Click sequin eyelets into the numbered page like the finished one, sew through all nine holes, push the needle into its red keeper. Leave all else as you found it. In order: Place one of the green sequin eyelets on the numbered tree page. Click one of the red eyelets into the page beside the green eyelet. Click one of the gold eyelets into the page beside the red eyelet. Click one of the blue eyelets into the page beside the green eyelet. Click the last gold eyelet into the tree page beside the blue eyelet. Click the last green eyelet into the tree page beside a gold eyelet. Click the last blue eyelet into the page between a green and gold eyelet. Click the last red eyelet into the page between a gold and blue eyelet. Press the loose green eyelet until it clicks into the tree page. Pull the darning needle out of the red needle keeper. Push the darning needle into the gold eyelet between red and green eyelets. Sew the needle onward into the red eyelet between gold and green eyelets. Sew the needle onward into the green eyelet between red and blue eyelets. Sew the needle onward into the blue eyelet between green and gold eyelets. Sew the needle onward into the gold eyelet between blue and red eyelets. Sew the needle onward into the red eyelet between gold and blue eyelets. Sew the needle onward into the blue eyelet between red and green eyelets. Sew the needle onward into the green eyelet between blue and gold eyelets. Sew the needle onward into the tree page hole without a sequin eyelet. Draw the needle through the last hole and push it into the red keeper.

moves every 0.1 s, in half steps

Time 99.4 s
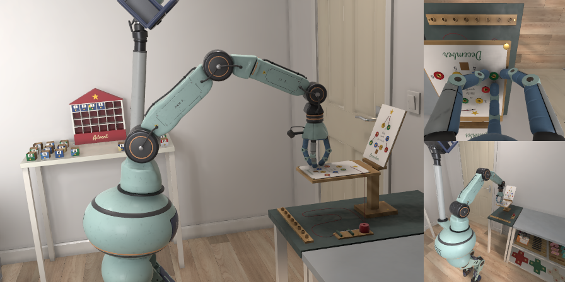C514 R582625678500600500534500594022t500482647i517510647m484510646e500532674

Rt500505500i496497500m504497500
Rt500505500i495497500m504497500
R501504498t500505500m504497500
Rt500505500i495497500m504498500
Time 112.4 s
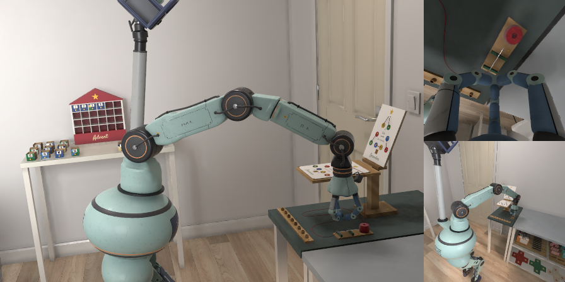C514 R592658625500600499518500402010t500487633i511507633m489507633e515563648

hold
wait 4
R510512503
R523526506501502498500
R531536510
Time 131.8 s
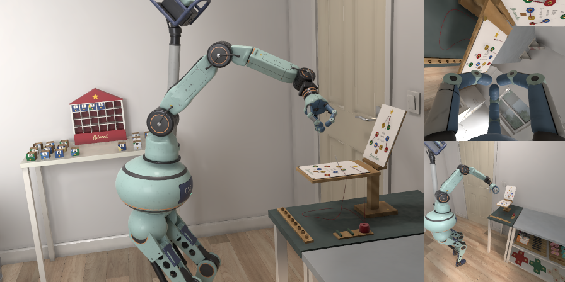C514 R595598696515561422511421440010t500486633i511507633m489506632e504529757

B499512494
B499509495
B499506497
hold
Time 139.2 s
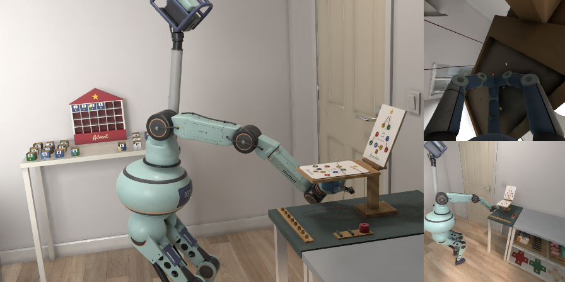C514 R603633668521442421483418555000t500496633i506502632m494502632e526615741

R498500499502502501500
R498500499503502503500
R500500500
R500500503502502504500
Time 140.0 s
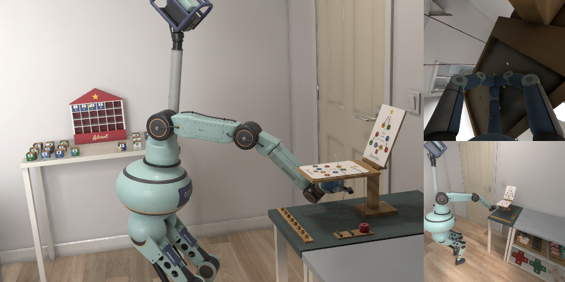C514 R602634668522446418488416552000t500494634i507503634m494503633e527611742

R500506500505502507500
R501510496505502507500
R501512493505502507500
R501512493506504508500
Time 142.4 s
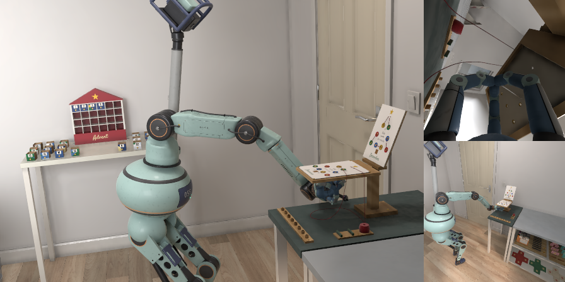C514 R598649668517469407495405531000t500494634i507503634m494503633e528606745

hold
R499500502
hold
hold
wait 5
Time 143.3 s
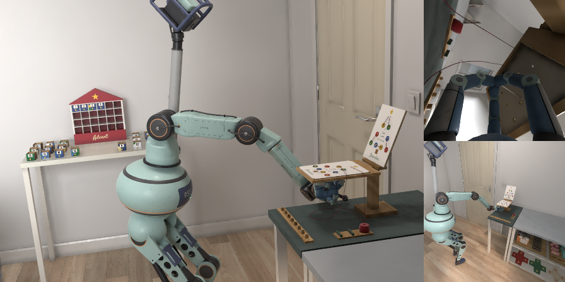C514 R598649669517468407495405531000t500494634i507503634m494503633e528607746

R493496499
R486494498
R487494497
R490496497
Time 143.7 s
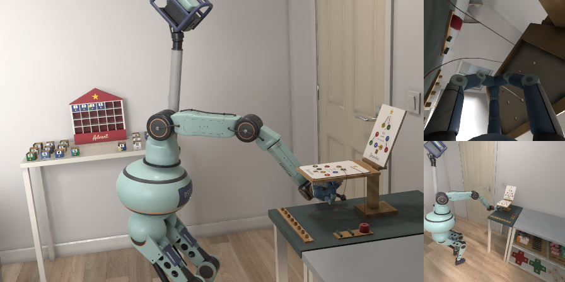C514 R596648668517468407495405531000t500494634i507503634m494503633e528604745

R494496498
R497496497
R497496497
R497494497
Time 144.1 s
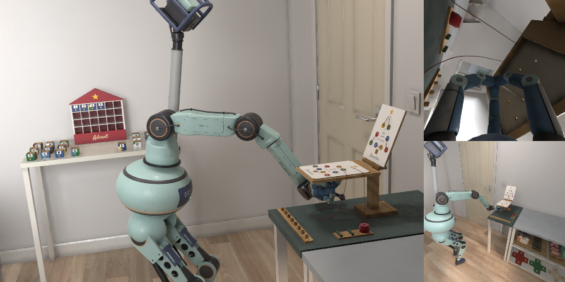C514 R595647668517468407495405531000t500494634i507503634m494503633e528603744

R497494497
R498496499
R500496500
R500496503
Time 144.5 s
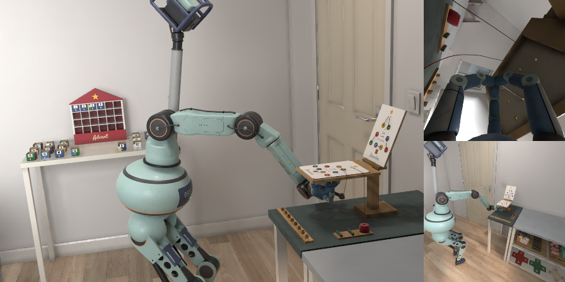C514 R595646667517468407495405531000t500494634i507503634m494503633e528601744

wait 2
R500500500
hold
R500498500
R499492502498500499500
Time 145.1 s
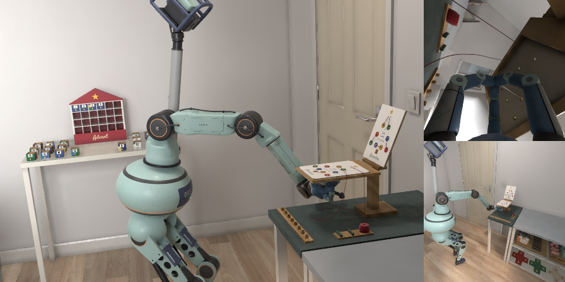C514 R595645668517468407495405531000t500494634i507503634m494503633e528601744

R496488505496500499500
R496488505493500499500
R499490502491500498500
R499490502490500497500
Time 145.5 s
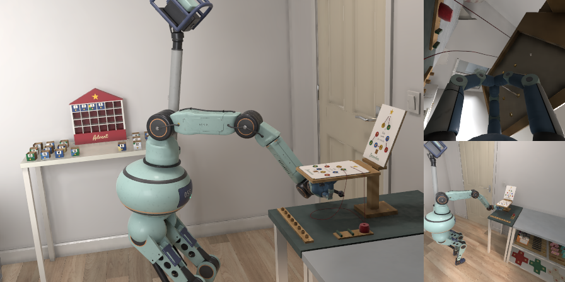C514 R594643669516464408494407536000t500494634i507503634m494503633e528601744

R499492502490500497500
R499492502490500499500
R499490502490500499500
R499490502490500497500
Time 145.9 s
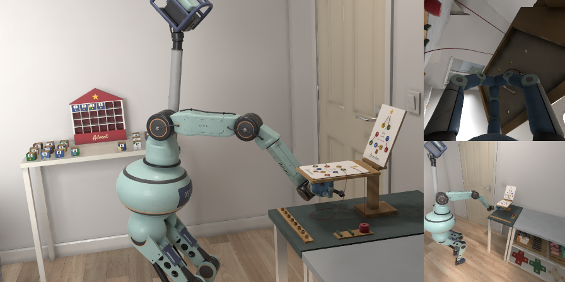C514 R594640669516457411492410543000t500494634i507503634m494503633e528603744

R497492500490500497500
R499492502490500499500
R497490503490500499500
R497492503490500499500
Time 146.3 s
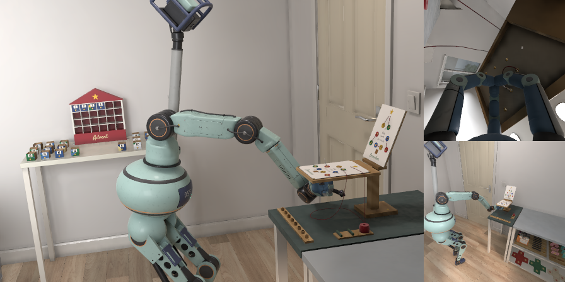C514 R593638670515450415491413549000t500494634i507503634m494503633e527606743

R499492502488500498500
R499492502491500498500
R499492504491500498500
R499490504491500498500
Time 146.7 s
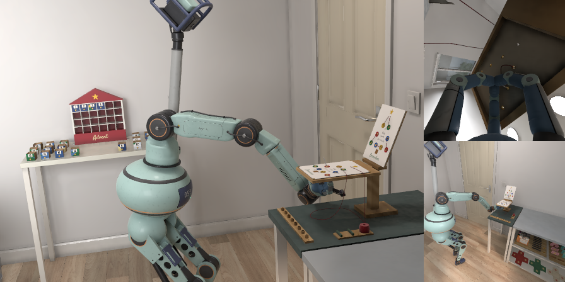C514 R593636670514444419490417556000t500494634i507503634m494503633e527609742

R497492503493500499500
R497492503493500499500
R497492503493500499500
R500494500
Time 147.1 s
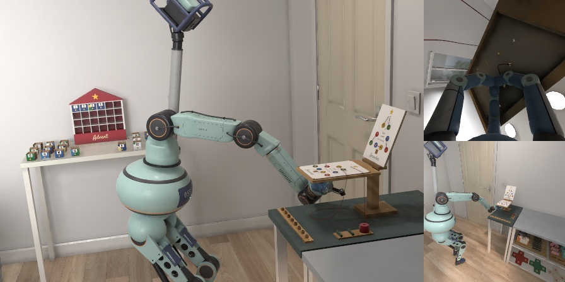C514 R592634671514439422489421560000t500494634i507503634m494503633e527610741

R503494497497500500500
R501496496
R501498496
R501498493
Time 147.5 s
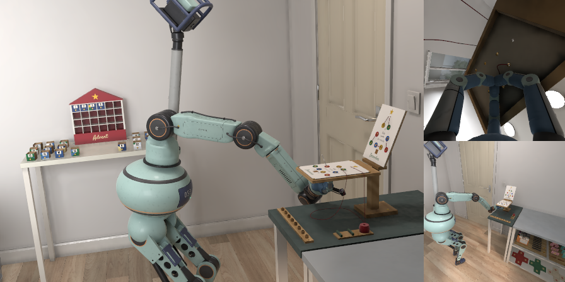C514 R593634671514438423489421561000t500494634i507503634m494503633e526611741

R501498493
hold
Rt500505496
hold
hold
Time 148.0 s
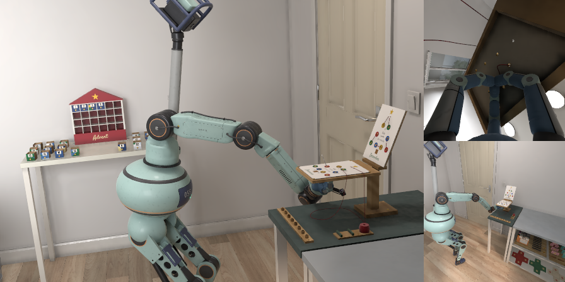C514 R593634671514438423489422561000t500494634i507503633m494504633e526611741

R501498493t500504497i494498496m505497497
R502498491t500499498i499500498m501499498
Rt500494499i504503499m496502499
R501500493t500492499i505504499m494503500
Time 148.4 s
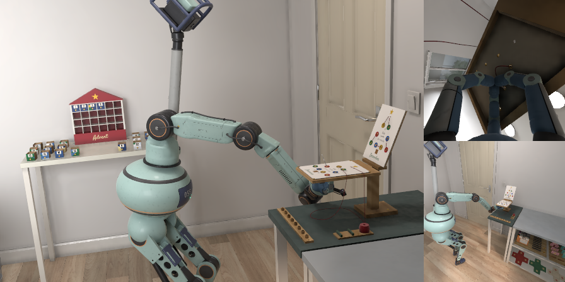C514 R593633670514438423489421561003t500490633i508504632m492504632e526611741

hold
R500502500t500497500
R499506507
R498512514503500500500
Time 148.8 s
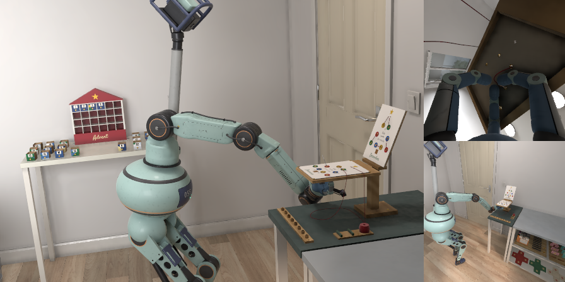C514 R593634670514438423489421561012t500486633i512507632m488507633e526612741

R498520522510500501500
R495524527516500503500
R495528535520500504500
R494530542526500503500t500499500i501500501m499501500
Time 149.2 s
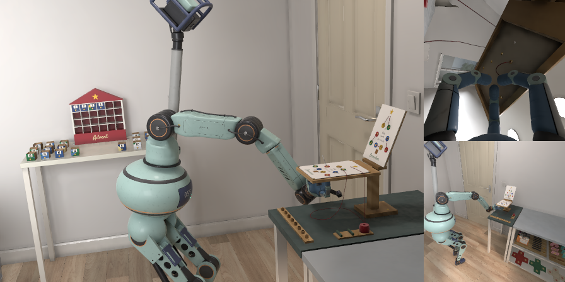C514 R592641677515449415491414550012t500486633i512507632m488507633e528607745

R491530558533500504500
R488526568539500506500i501500500
R488506561543500507500
R491484545546502507500
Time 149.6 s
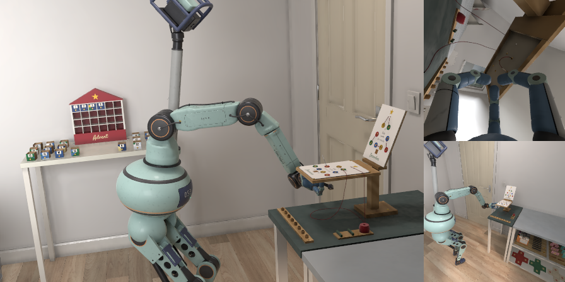C514 R589645690518477404496403522014t500485633i513507632m487508633e530589755

R492470535546502507500
R493462528546502507500
R495448519548502509500
R496436507548502509500
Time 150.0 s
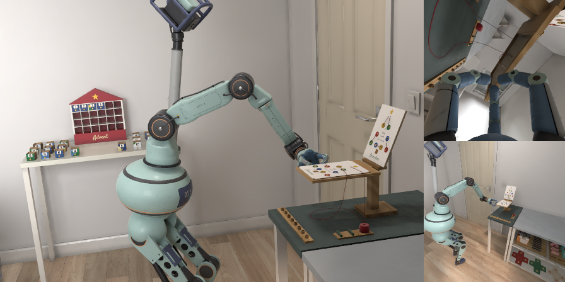C514 R588636695518513402502401488014t500485633i513507632m487508633e524563761

R497430500548502509500
R498426496548500509500
R498430490546498507500
R500438484546498507500
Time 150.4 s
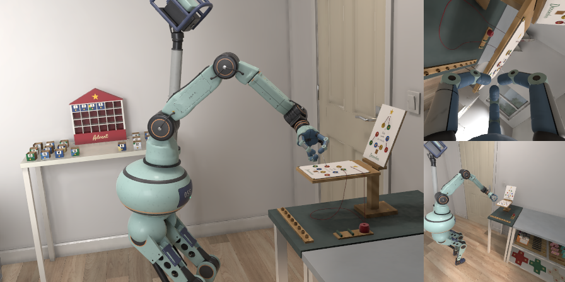C514 R587622694517547413509412454014t500485633i513507632m487508633e510541760

R502454476546494510500
R504468467545490512500
R505478463539488509500
R505486465533488507500
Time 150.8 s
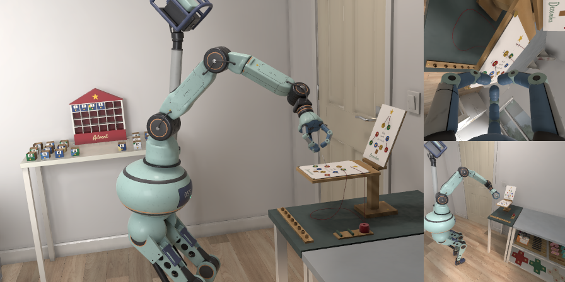C514 R589615687518572433519431430014t500485633i513507632m487508633e502534754

R502492476525492505500
R500496487515494504500
R501500496
hold
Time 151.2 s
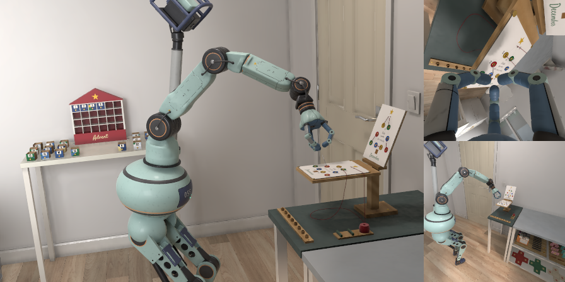C514 R589615685519579441523438425014t500485633i513507632m487508633e501535751

hold
hold
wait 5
R499506494500496500500
R499514489503492500500
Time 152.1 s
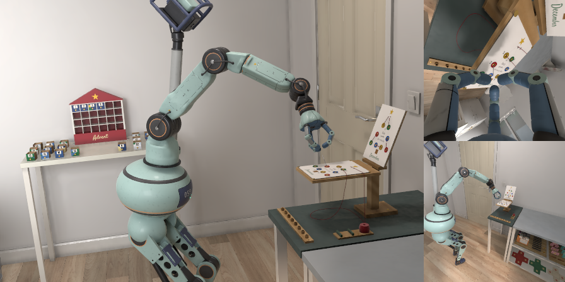C514 R589616684520579442525438425014t500485633i513507632m487508633e501535751

R499518489503490500500
R502518488500490500500
R502518488500494500500
R503520487
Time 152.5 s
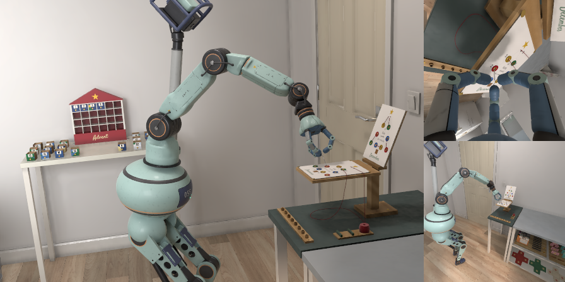C514 R589620681523579443529439426014t500485633i513507632m487508633e501535749

R506518487
R505516488
R505514491
R504510493500498500500
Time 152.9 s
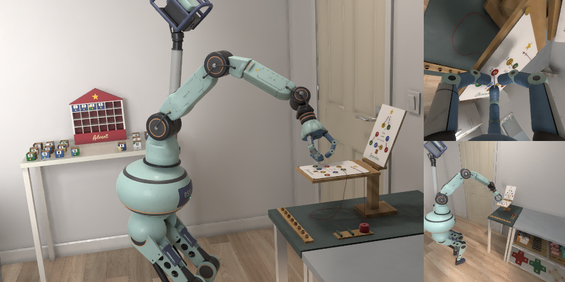C514 R591623679523579443529439426014t500485633i513507632m487508633e503538747

R501506496
R500502497500500500500
R500500500
Rt500505500i496498500m505497500
hold
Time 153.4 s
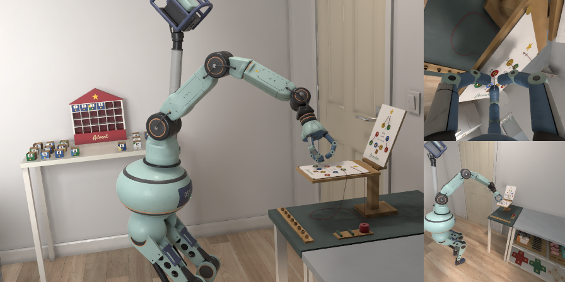C514 R591624679523579444529439426013t500486633i512507632m487507633e503538747

Rt500505500i496498500
Rt500505500i496498500m505497500
Rt500505500i496498500m505497500
Rt500505500i496498500
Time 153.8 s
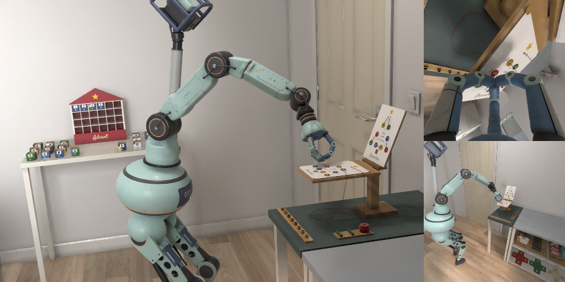C514 R591624679523579444529439426000t500492633i508505633m493504633e503538747

Rt500500499i499500500m501499499
Rt500503497i495497496m505497495
Rt500506495i492495492m509495492
Rt500508494i489494490m511494490
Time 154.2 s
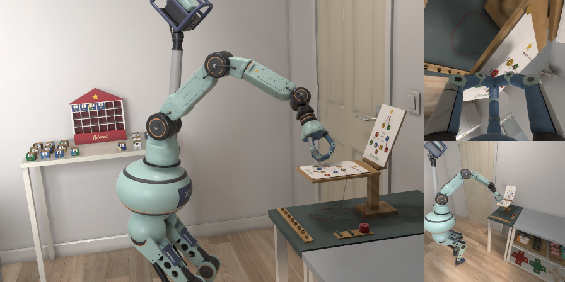C514 R591624679523579444529439426000t500493632i507504633m494503633e503538747

Rt500507495i490494491m511495491
Ri489494491m511494491
Rt500507495
hold
R499498502
R498494506
R498490509
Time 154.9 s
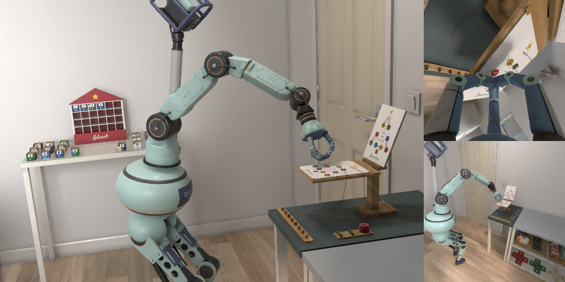C514 R590623679523579444530439426000t500494632i507504632m494503632e503538747

R497484510
R496478515
R481470520503496505500
R454464527510490513500
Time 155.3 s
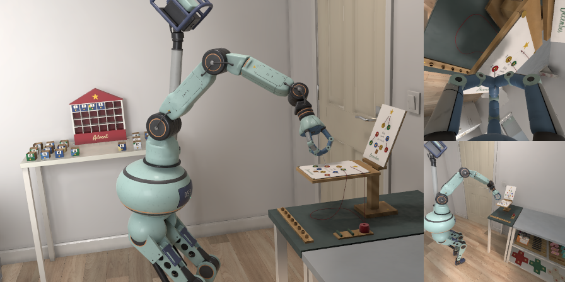C514 R588619682523580444531440426000t500494632i507504632m494503632e500534749

R431466523517484517500
R420486511523476519500
R419498503526470519500
R428498502525466513500
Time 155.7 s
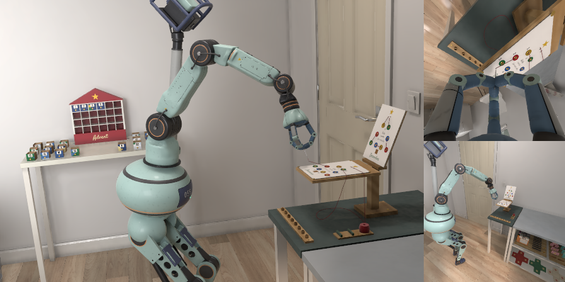C514 R572615686519590461551456426000t500494632i507504632m494503632e489525750

R438492506525464505500
R445488506523464498500
R452482507516462493500
R458476507513462487500
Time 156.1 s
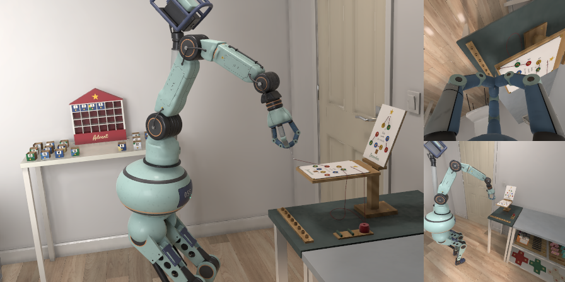C514 R560612688528594481571466438000t500494632i507504632m494503632e478520750

R466470503507464482500
R472464500502464478500
R471458494498466475500
R471454488490468471500
